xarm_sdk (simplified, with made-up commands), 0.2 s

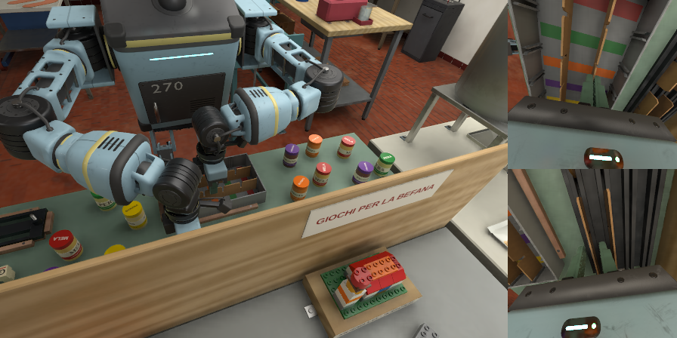R 569 -90 42, 0 0 -100, 100 0 0, 26. L 433 1 50, 0 -2 -100, 100 0 0, 2. Base. Camera 917 -95 631, -64 28 -72, 35 94 6
right.set_servo_cartesian([569.1, -89.6, 42.0, 179.9, 0.1, 90.1])
right.set_gripper_position(201)
left.set_servo_cartesian([433.2, 0.6, 50.0, -179.9, 1.4, 90.2])
left.set_gripper_position(12)
base.move(0.0, 0.0, 0.0)

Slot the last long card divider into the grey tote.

right.set_servo_cartesian([569.4, -89.7, 42.0, 179.9, 0.1, 90.1])
left.set_servo_cartesian([433.1, 1.2, 47.9, -179.8, 0.7, 90.2])
left.set_gripper_position(31)
